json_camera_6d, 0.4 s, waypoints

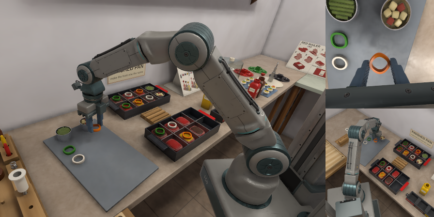R -264 68 764, -12 84 52, 44 -43 79, 41. Base. Camera 578, 12 -84 -53
{"arm": {"position": [-0.264, 0.068, 0.764], "rotation": [-0.889, -0.326, 0.322, 0.443, -0.428, 0.788], "gripper": 0.041}, "base": [0.000, 0.000, 0.000]}

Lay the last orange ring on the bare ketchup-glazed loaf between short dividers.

{"arm": {"position": [-0.112, 0.040, 0.827], "rotation": [-0.819, -0.383, 0.426, 0.560, -0.379, 0.736], "gripper": 0.039}, "base": [0.000, 0.000, 0.000]}
